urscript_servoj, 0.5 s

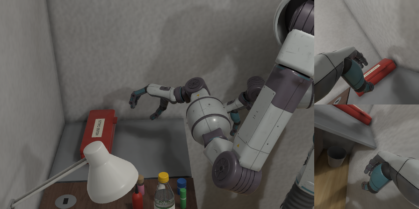R joints -14 22 -17 121 -1 -60 24, 396 -167 -26, 0 0 -100, 100 9 0, 32, tips 21 32 153, 30 84 155, 6 84 154. L joints 22 28 -46 114 -36 -72 70, 644 115 164, 56 15 -81, -79 -20 -58, 69, tips 21 -13 153, 30 -103 155, 5 -103 155. Torso joints 568. Base. Camera -228 1469 1043, 45 -76 -47, -87 -50 -4
servoj([-0.2392, 0.3821, -0.2991, 2.1142, -0.0130, -1.0457, 0.4137]) # right
rq_move(186) # right
set_thumb([0.021, 0.032, 0.153]) # right
set_index([0.030, 0.084, 0.155]) # right
set_middle([0.006, 0.084, 0.154]) # right
servoj([0.3760, 0.4850, -0.7997, 1.9849, -0.6330, -1.2570, 1.2256]) # left
rq_move(106) # left
set_thumb([0.021, -0.013, 0.153]) # left
set_index([0.030, -0.103, 0.155]) # left
set_middle([0.005, -0.103, 0.155]) # left
set_torso([0.568])
set_base([0.000, 0.000, 0.0000])

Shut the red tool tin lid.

servoj([-0.2381, 0.3816, -0.2993, 2.1147, -0.0144, -1.0466, 0.4135]) # right
set_thumb([0.022, 0.031, 0.153]) # right
set_index([0.030, 0.085, 0.154]) # right
servoj([0.3421, 0.4626, -0.8174, 2.0728, -0.6695, -1.3361, 1.1810]) # left
rq_move(104) # left
set_thumb([0.021, -0.012, 0.153]) # left
set_base([0.000, 0.000, 0.0002])
